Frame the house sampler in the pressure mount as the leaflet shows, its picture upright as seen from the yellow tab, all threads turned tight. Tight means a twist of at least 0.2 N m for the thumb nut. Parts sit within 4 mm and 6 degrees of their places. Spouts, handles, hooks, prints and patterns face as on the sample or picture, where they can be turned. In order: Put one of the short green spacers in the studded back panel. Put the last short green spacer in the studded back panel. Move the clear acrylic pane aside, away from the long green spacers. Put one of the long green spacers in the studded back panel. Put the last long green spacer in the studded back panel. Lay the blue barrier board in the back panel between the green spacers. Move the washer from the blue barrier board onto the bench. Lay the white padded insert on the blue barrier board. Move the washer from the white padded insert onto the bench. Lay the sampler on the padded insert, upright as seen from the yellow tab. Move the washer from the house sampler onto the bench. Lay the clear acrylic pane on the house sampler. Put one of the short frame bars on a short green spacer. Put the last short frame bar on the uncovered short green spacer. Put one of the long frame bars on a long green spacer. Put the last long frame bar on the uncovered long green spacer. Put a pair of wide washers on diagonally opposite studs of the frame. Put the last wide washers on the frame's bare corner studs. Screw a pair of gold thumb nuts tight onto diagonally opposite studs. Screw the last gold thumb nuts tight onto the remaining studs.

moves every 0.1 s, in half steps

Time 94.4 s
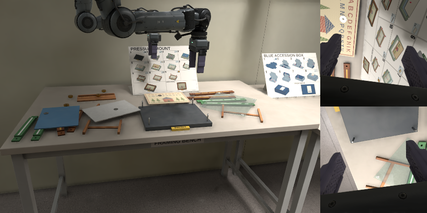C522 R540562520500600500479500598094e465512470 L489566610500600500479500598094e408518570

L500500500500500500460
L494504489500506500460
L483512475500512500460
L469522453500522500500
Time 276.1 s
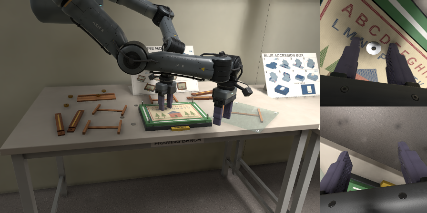C522 R561600468500600500437500423071e479538452 L508613529500600500574500567041e503510594

hold
hold
hold
hold
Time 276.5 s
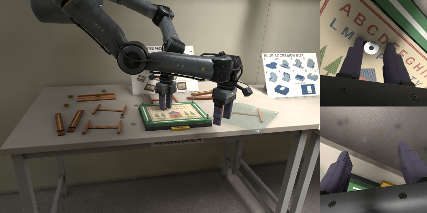C522 R562600468500600500437500423071e479538452 L509613529500600500574500568025e503510594

L498502500
hold
hold
L498502500500500500490
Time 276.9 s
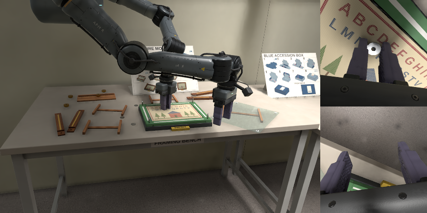C522 R562600468500600500437500423071e479538452 L509613529500600500574500568020e503510595

L498502500500500500490
L498502500500500500490
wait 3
L498484500
L498462500
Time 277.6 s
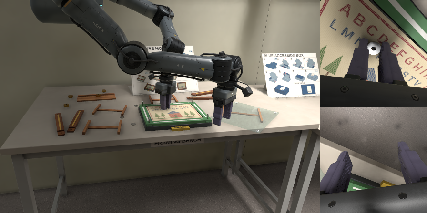C522 R561600468499600500437500423071e479538452 L508612529500600500574500568020e503510595

L500438500e512466508
L502424500e516452509
L502434500e517450503
L500456500e514456497
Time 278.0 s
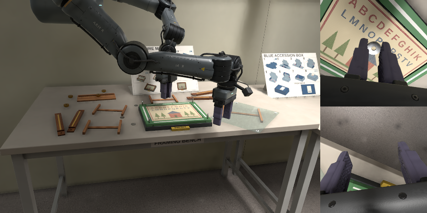C522 R562600468500600500437500423071e479538452 L508598529501600500574500568020e506501597

L498478500e508474497
hold
hold
hold
hold
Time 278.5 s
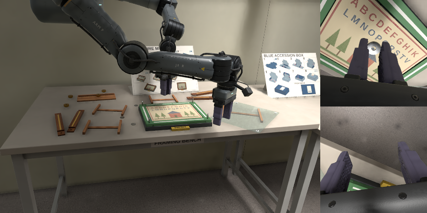C522 R561600468499600500437500423071e479538452 L508595529500600500574500568020e507497597

L497502494498500500500
L489508484494500501500
L478516467490500500500
L469518451485498497500e489540498
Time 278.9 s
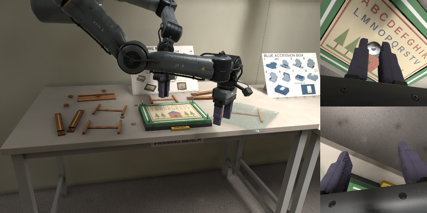C522 R562600468499600500437500423071e479538452 L505597524500600494573504568020e506500596

L466516439479496496500e482550503
L465514433473492497500e472558515
L474504436468486494500e463562531
L488496445464480492500e452562549
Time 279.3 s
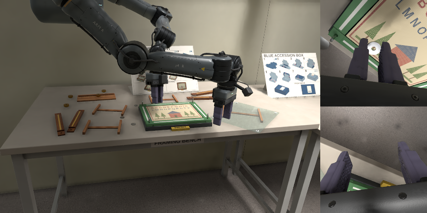C522 R562600468499600500437500423071e479538452 L498599509506596473568516572020e501512599

L501488463462476491500e439558568
L518484487463472488500e427552580
L528484507467470488500e418544586
L531486523471470487500e414534583
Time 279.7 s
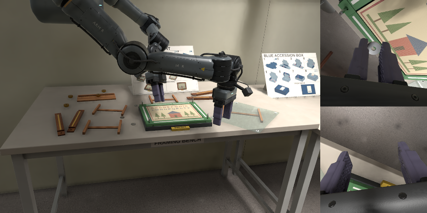C522 R561600468499600500437500423071e479538452 L502596507519587454556529578020e486524614

L533488535473470487500e416520576
L530488541477472488500e423512567
L528490544481476487500e429508556
L524492544486480488500e437502544
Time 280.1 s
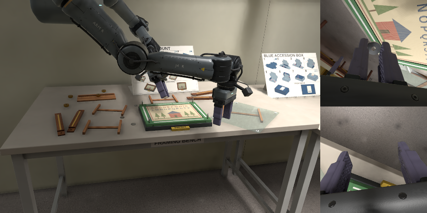C522 R561600468499600500437500423071e479538452 L509594516539575446541539583020e469527629

L520494543488482490500e446498536
L517496538490484492500e456498528
L512496530493486493500
L506498521495490495500
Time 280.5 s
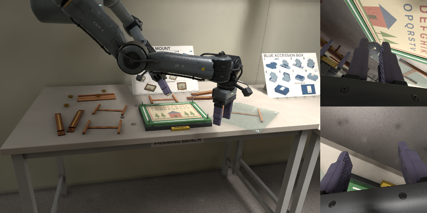C522 R561600468499600500437500423071e479538452 L512593524549569446533542584020e459527635

L504498509
L503500504
hold
L500500500
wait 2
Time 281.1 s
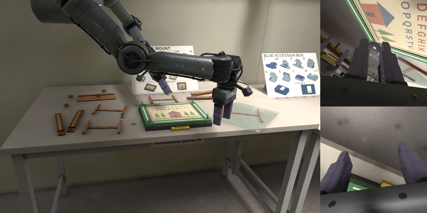C522 R561600468499600500437500423071e479538452 L512593525550568447533542585020e458526636

L502500498500498500500
L507498495502496502500
L513496492503494504500e503516485
L520494488505490505500e504522479
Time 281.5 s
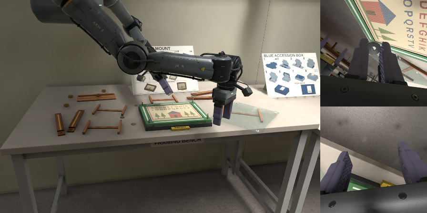C522 R562600468500600500437500423071e479538452 L514592524551569449530542586020e458528635

L521494484507486507500e511526470
L523492483508484509500e512530463
L524490485508484509500e507534460
L524490489508484511500e502540455
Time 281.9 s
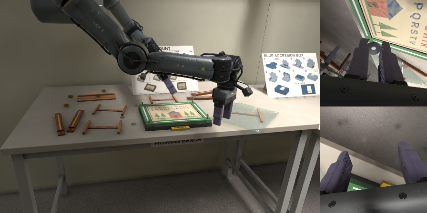C522 R562600468499600500437500423071e479538452 L519590521552575459517538591020e460535627

L523492490508482511500e495546448
L519492492508482509500e483550440
L517492493508484509500e472554434
L515494495506484509500e462558426
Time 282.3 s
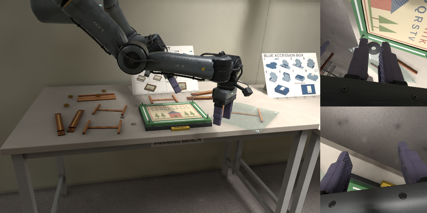C522 R561600468499600500437500423071e479538452 L523588519550581470502534594020e457546614

L514494497506484509500e452556417
L512496500506484509500e447552412
L512496500506482511500e448542408
L513496504506476513500e452534407
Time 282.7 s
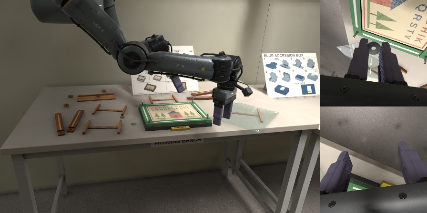C522 R561600468499600500437500423071e479538452 L526588519547586479488530595020e445557594

L511496506507472515500e467520423
L506498509507472517500e488510447
L504498509505472515500e503502471
L500500512503472516500e512500486
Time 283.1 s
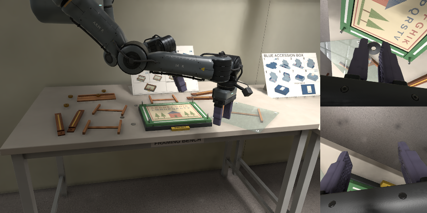C522 R561600468500600500437500423071e479538452 L528587521538592492464523591020e441560580

L494504513503472518500e512498490
L484510515502468520500e512498490
L472516523501458526500e504500487
L447526530498448535500e484504481
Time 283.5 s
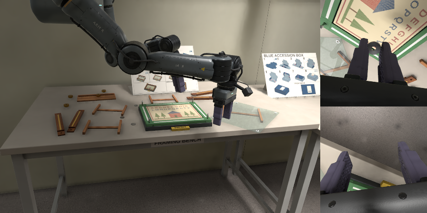C522 R562600468500600500437500423071e479538452 L524589525523597501438513578020e442560577

L429528525496450533500e462506481
L434522516495464525500
L451514511495476517500
L470508505498486509500
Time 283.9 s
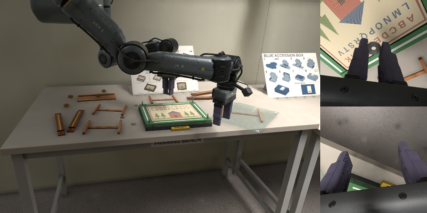C522 R561600468499600500437500423071e479538452 L510594529502600501417501556020e434561574

L484504503499494504500
hold
hold
L500500500500500500500
hold
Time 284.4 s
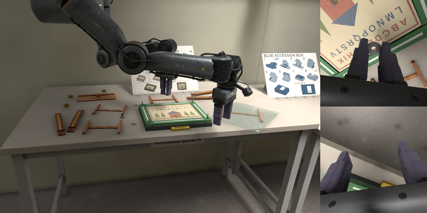C522 R562600468499600500437500423071e479538452 L508595529500600500415500553020e432561574

L502500500500498500500
L518502507500490500500
L540504519500478500500
L567506530500464500500
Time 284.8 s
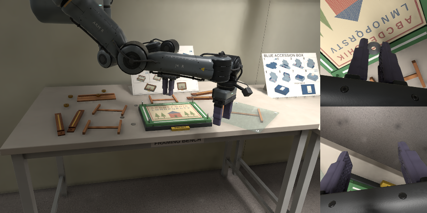C522 R561600468499600500437500423071e479538452 L512596531500600500411500546020e435561573

L587508541500452498500
L596508545500446498500
L594508548502446500500
L596508547502446500500
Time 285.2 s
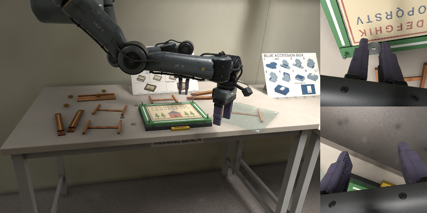C522 R561600468500600500437500423071e479538452 L532598541499600500400499508020e449559571

L596508547500446498500
L594508546500446498500
L591508542502448500500
L574506535502458498500
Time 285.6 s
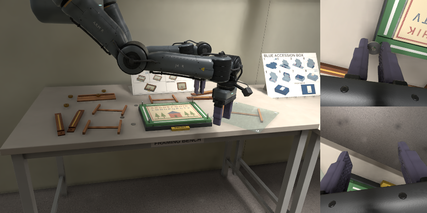C522 R561600468500600500437500423071e479538452 L553600551499600500406499467020e466552569

L551502525500472498500
L525504514500486500500
hold
hold
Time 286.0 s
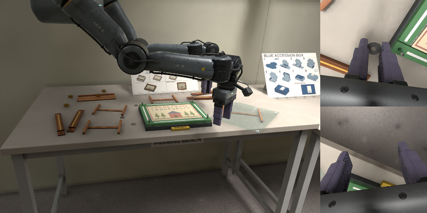C522 R562600468500600500437500423071e479538452 L561600555500600500411500454020e472548568

hold
L500518500
L500538500
L498560498500498498500
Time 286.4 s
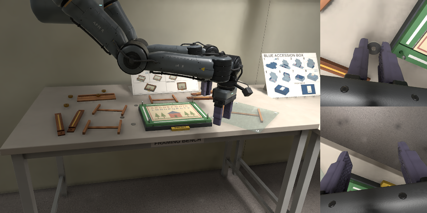C522 R562600468500600500437500423071e479538452 L560604555499600500411499454020e472548567

L500572500
L498566500
L500550500
L500534500
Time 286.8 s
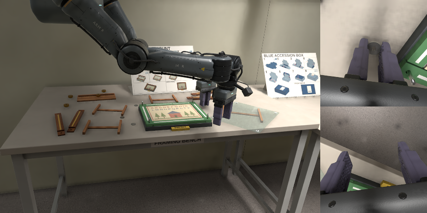C522 R561600468500600500437500423071e479538452 L560618555500600500411500454020e472548564

L500520500
L500510500
hold
hold
L500500500500500500512
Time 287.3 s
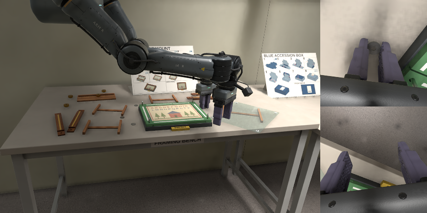C522 R561600468500600500437500423071e479538452 L560621555501600500411500453020e473548563

hold
hold
hold
hold
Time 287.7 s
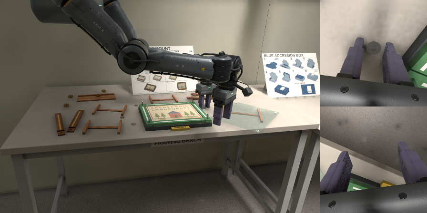C522 R561600468499600500437500423071e479538452 L560621555501600500411500453032e473547563

hold
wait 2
R502494500500514500523 L500482500
R504488501500530500500 L500462500
R507484503500546500500 L502436500500502500500
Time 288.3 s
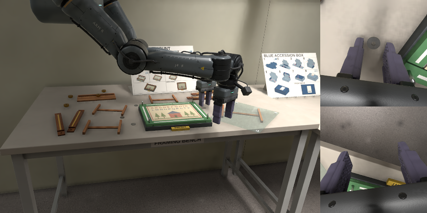C522 R562599468499600500428500430071e479538453 L560617555501600500412500453032e472548564

R509478504500558500500 L502416502500508500540
R509476504500564500500 L509412502500526500540
R509474502500566500500 L516422501500548502540
R508474501500566500500 L520440500500560502540
